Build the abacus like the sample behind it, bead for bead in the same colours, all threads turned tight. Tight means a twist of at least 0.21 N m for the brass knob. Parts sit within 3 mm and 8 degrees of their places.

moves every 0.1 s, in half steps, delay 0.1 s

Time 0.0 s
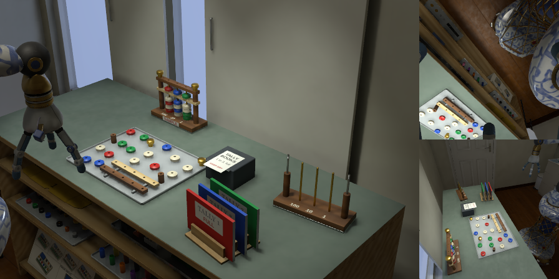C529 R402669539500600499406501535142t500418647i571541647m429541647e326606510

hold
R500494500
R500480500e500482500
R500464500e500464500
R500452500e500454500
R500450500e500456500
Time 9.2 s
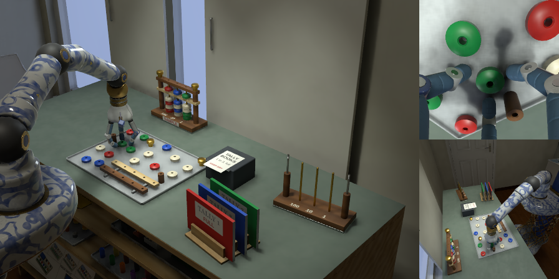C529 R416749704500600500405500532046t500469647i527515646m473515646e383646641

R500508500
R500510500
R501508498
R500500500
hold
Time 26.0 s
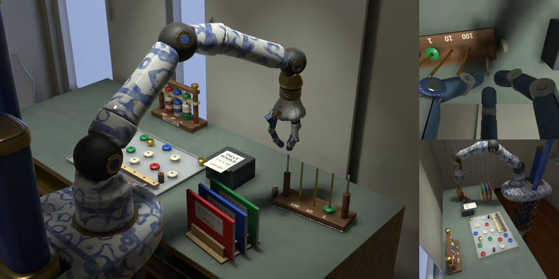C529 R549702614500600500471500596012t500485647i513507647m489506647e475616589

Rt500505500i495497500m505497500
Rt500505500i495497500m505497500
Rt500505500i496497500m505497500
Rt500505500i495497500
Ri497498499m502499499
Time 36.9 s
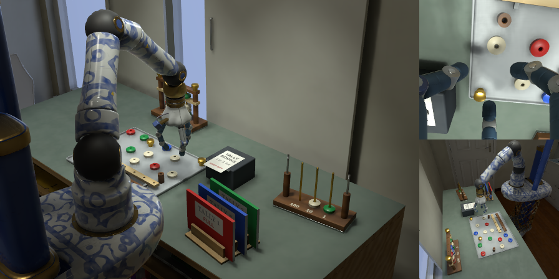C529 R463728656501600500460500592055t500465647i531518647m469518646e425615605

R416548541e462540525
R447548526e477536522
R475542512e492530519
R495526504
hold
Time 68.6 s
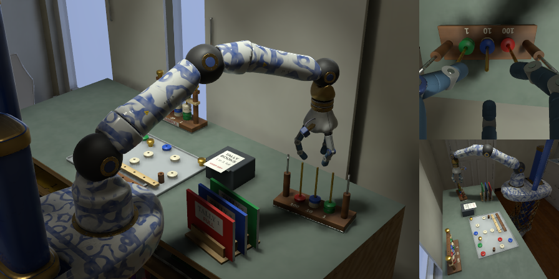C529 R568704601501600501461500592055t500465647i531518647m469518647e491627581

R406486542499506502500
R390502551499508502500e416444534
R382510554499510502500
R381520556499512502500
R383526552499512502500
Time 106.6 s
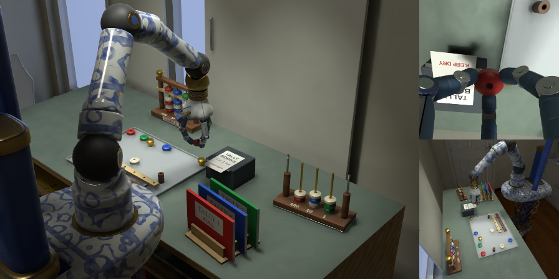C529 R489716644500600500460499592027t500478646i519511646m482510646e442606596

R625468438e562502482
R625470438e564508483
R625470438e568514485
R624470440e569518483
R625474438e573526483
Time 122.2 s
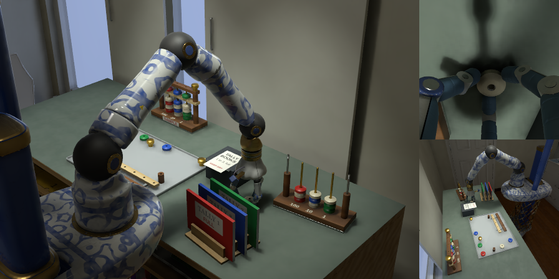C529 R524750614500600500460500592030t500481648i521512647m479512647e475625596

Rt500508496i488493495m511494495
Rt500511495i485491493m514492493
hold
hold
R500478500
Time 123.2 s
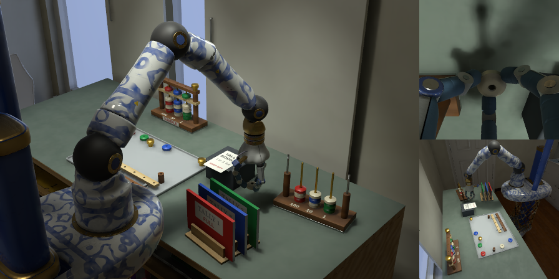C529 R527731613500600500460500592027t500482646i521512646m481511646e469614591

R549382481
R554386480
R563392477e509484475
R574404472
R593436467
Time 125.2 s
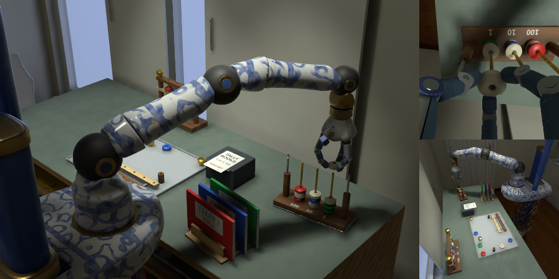C529 R580709592500600500460500592027t500482646i521512646m481512646e501638573

R500524500
R500526500
R500532500
R499544502
R500556500
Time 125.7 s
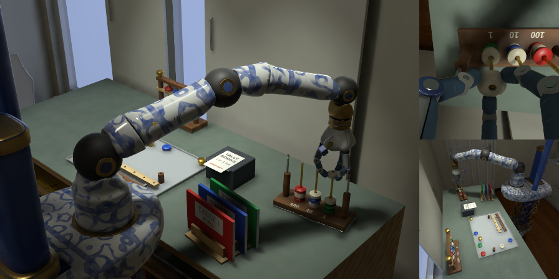C529 R580717593500600500460500592027t500482646i521512646m481512646e502641574

R500562500e502528513
R500562500
R500550500
R501536498
R501520498
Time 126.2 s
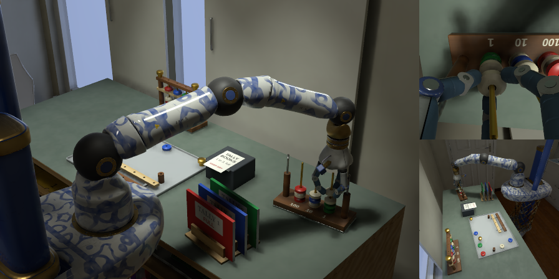C529 R580730593500600500460500592027t500482646i521512646m481512646e503647575

hold
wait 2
Rt500504498i492496496m507497497
R500496500t500499500i499500500m501500500
Ri501500500m499500500
R498496499t500499500i501501500m498501500
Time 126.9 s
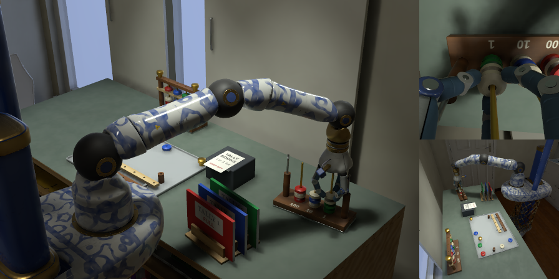C529 R580732593500600500460500592028t500481646i521512646m481512646e503648575

Rt500498500i501501500m498501500
R500492500t500497500i502501500m498502500
R500474500t500492500i505503500m495503500
R500448500i503502500m496502500
R499418502i501501500m498501500
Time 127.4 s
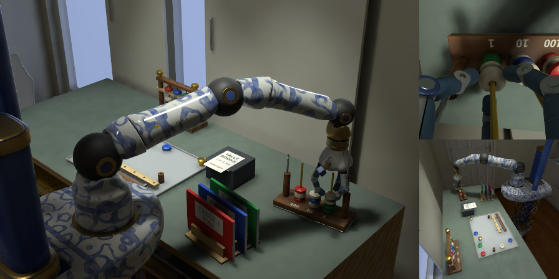C529 R580728592500600500460500592039t500475646i525514647m476514646e503645575

R499396502t500498500
R498392499t500499500
R494406503500498500500
R471436523499494502500
R443464546499490502500
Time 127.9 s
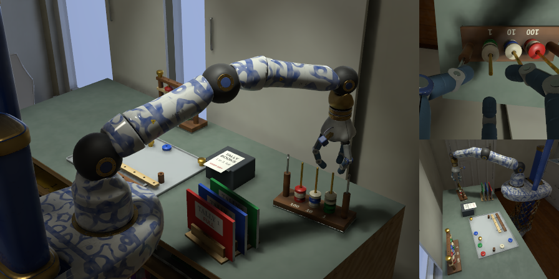C529 R579704593501600500459500591042t500471646i525515647m475515646e499634574

R417482569500488500500
R401490581500484500500e419434552
R394494586499482502500
R390498588499480502500
R392504585499478502500
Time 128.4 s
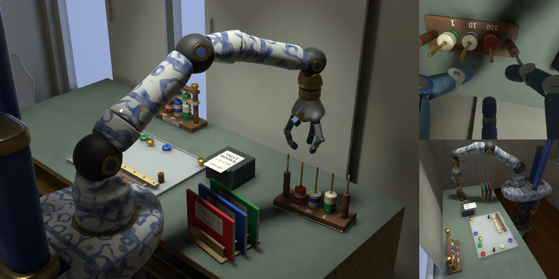C529 R559700610500600500449500586042t500471646i525515647m475515646e483620584

R391510586500476500500
R393518587500476500500e438482534
R394524586499476502500e441492536
R394530586499474502500
R397534585500474500500
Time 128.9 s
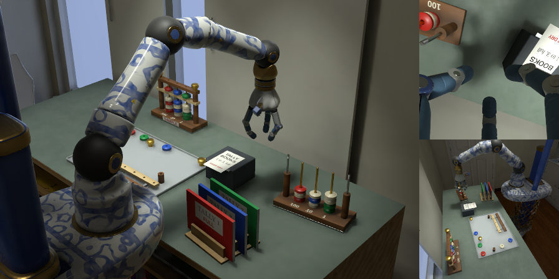C529 R531704633500600500432500573042t500471646i525515647m475515646e466613592

R397534585500474500500
R397536585500474500500
R397538585502474501500
R398540583502474501500e457530540
R398540583500474500500
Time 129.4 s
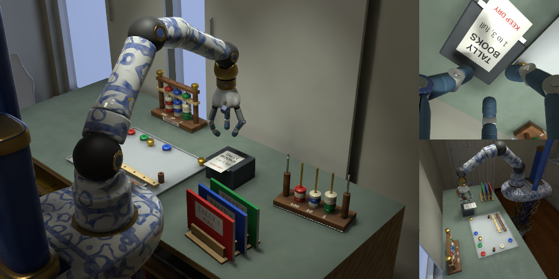C529 R505713656501600500417501555042t500471646i525515647m475515646e455615601

R397542585500476500500
R398542583502478501500
R398544583502480501500
R398544583502480501500
R400546582502482501500
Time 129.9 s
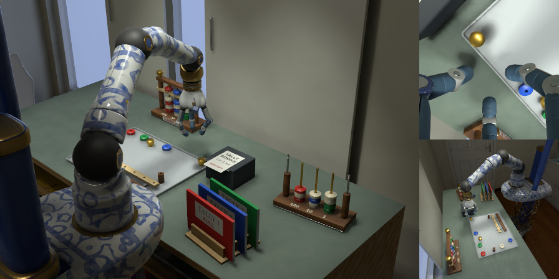C529 R476725680500600499406501535042t500471646i525515647m475515646e443631614

R410548574502486501500e467584539
R424550563502488501500e471588532
R453550540
R478546520
R494526506
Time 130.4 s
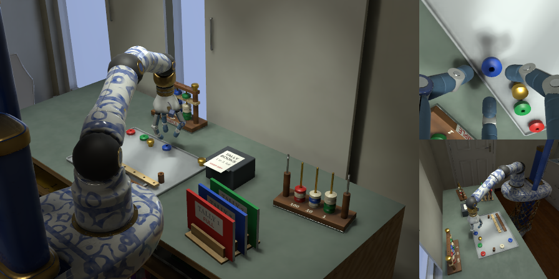C529 R457738695500600499403500525042t500471646i525515647m475515646e437650621

R499510502
hold
hold
R502518501
R503536499
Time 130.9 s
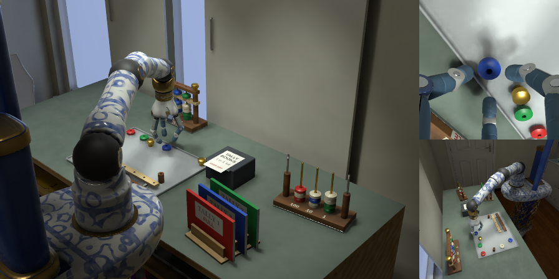C529 R456741696500600500403500525042t500471646i525515647m475515646e437652621

R503546499
R501540498
R500524500
hold
hold
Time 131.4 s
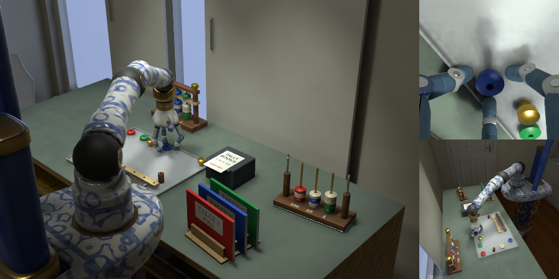C529 R457750696500600500403500525042t500471646i525515647m475515646e438658622

hold
Rt500505500i495497500m504497500
hold
Ri495497500
Rt500505500i495497500m504498500
Rt500505500i495497500m504498500
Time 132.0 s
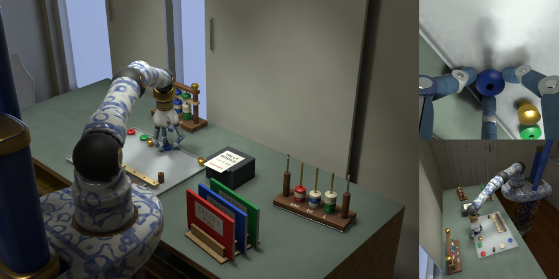C529 R457750696500600500403500525032t500476646i521512647m479512646e438658622

Ri498499500m504498500
Rt500502499i495497498m504498499
Rt500506497i490494495m509495496
Rt500510495i485491492m514492493
hold
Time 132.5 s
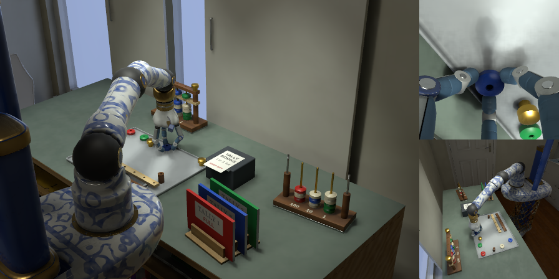C529 R457749696500600500403500525028t500478647i519511647m480511647e438658622

hold
hold
R505478496
R513456489
R537442470500506500500
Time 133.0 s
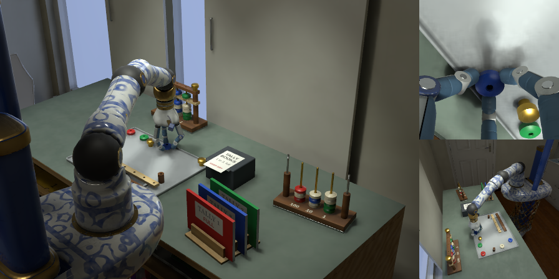C529 R458745695500600500403500525027t500479646i519511647m481511646e438653621

R564442446500510500500
R584442430500516500500
R593442421498518499500
R599444419498520499500e531428464
R599446419498522499500e531438464
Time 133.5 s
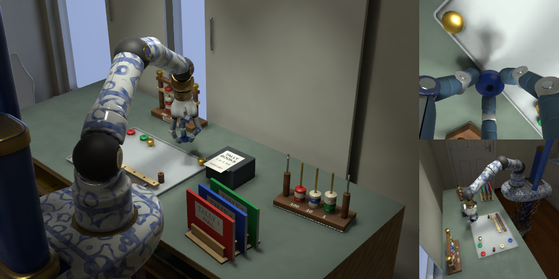C529 R478731678500600501408500538027t500479646i519511647m481511646e445630613

R600446418498526499500e535444462
R600448418497526501500e537452461
R599450419497526501500
R599452419500528500500
R599452419500528500500
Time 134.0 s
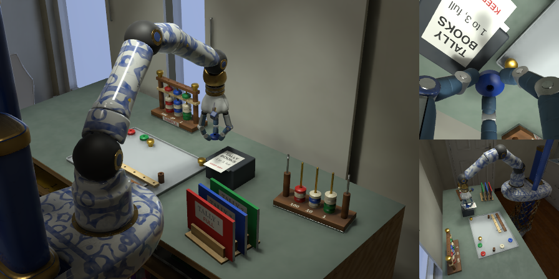C529 R504718656500600501419500559027t500479646i518511647m481511646e455617602

R600452418498528499500
R600454418498528499500e537486470
R600456418498528499500
R601458416500528500500
R601462419500526500500
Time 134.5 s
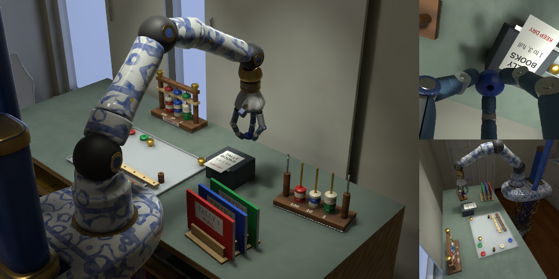C529 R530706634500600500437500577027t500479646i518511647m481511646e465613593

R602470417500524500500
R603478415498524499500
R607490413498522499500m514494493e564532475
R604500413500520500500e568542476
R595512422500516500500
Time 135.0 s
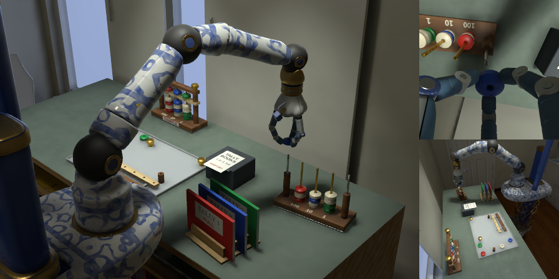C529 R556701612500600500454500589027t500479646i519511647m481511646e482619585

R584516430500512500500
R561522451501508498500m512495495
R537524470
R517516486499502497500
hold
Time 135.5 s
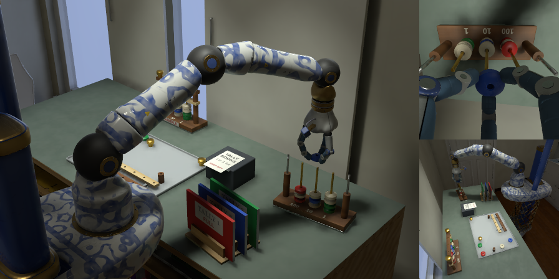C529 R570706601500600500459500591027t500479646i519511647m482510646e492628580

hold
hold
hold
R502512501
R502526501
R500530500i486491493m512496495
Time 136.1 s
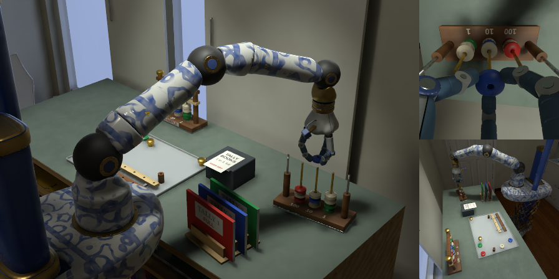C529 R570708600500600500460500592027t500479646i519511647m482510646e493629580

R501526498
R500524500
R500530500
R500544500
R500556500
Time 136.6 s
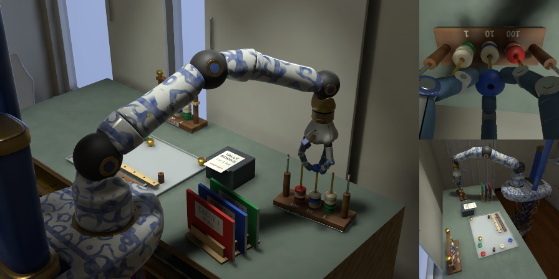C529 R570715600500600500460500592027t500479646i519511647m482510646e494631581

R500564500
R500562500
R500552500
R500536500
R500518500
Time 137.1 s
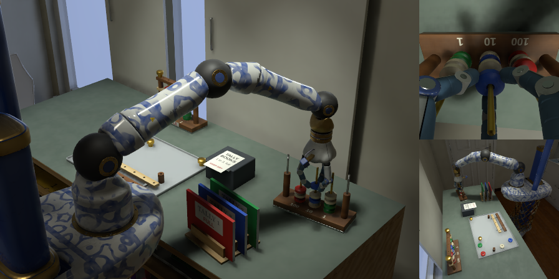C529 R570730600500600500460500592027t500479646i519511647m482510646e496638582

hold
hold
hold
Rt500505498i492495497m506498498
R500498500t500499500i499500500m501500500
R500496500i501500500m499500500
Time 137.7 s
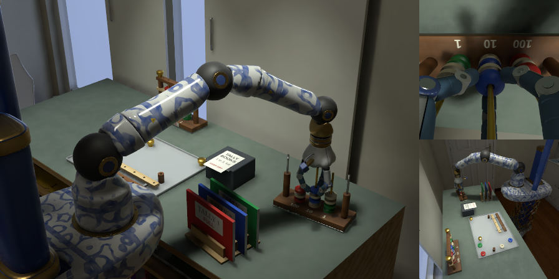C529 R570732600500600500460500592028t500478646i520511647m481511646e497639582

Rt500498500i501501500m499501500
R500496500t500498500i501501500m498501500
R500492500t500497500i502501500m498502500
R500474500t500492500i507504499m492505500
R498452499t500489500i509505499m490506500e491480504
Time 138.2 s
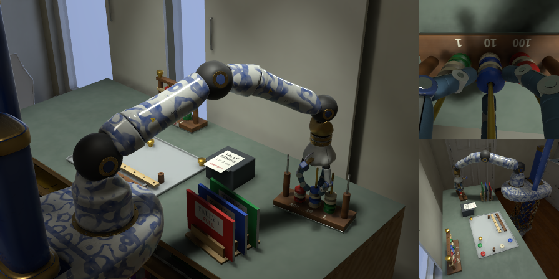C529 R570731600500600500460500592034t500475646i522513647m479512646e497638582

R498422499
R499400502
R500394500
R496406500
R473434512
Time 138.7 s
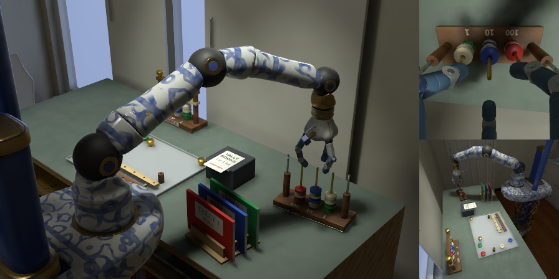C529 R570707600501600500460500592055t500465646i531517647m470518646e492628580

R445462529499498502500
R414486549499496502500
R396498557500494500500e423444533
R385504560500494500500e416448532
R381508563499494502500
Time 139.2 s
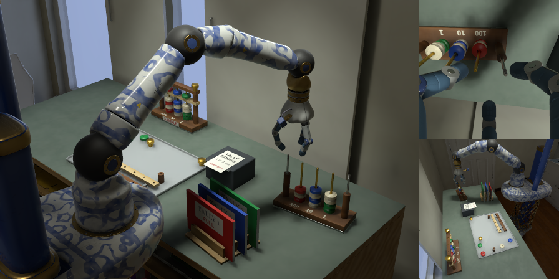C529 R549702612501600500457500590055t500465646i531517647m469518646e475614586

R383512564499494502500
R383514564499494502500
R382514565499494502500
R383516564499492502500e434480516
R383518564502492501500e436486517
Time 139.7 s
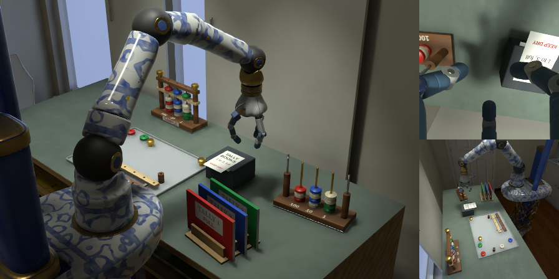C529 R521705628501600500452501588055t500465646i531517647m469518646e460607589

R384518562502492501500e439490517
R383518564499492502500
R383520564499492502500
R384522562499492502500
R382522561500492500500
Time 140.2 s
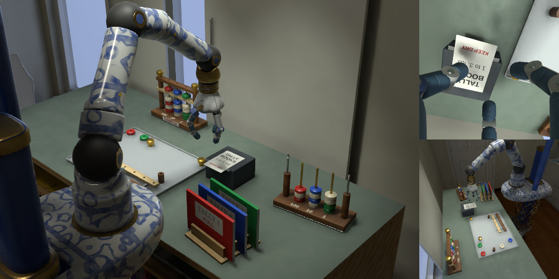C529 R488711646500600500445501584055t500465646i531517647m469518646e442605595

R381522563502492501500
R386524563502492501500e445520525
R383526564499492502500e443528528
R382526565500492500500e445532529
R383526564502492501500e449534527
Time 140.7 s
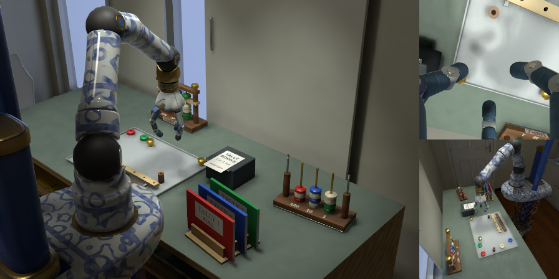C529 R458718663501600499440501580055t500465646i531517647m469518646e428611601

R386526563502492501500e451538528
R386528563502492501500e452546529
R387530561502492501500e451552530
R385530560502494501500
R387530561502494501500
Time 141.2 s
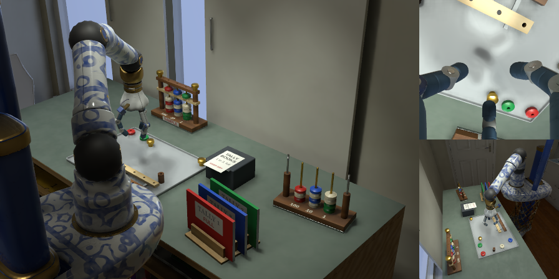C529 R428725680501600500435501576055t500465646i531517647m469518646e414623609

R386532563502494501500
R389534562502494501500
R399536556
R417540548501498503500
R447544530501498503500
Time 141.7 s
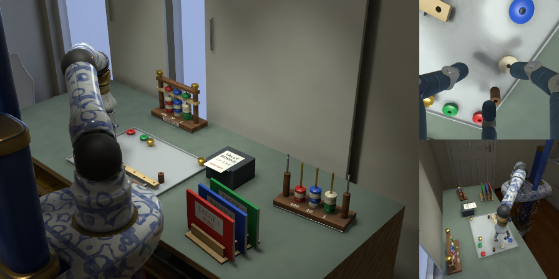C529 R403733693501600500432501573055t500465646i531517647m469518646e407642616

R475542516
R493526505
hold
R502500501
hold
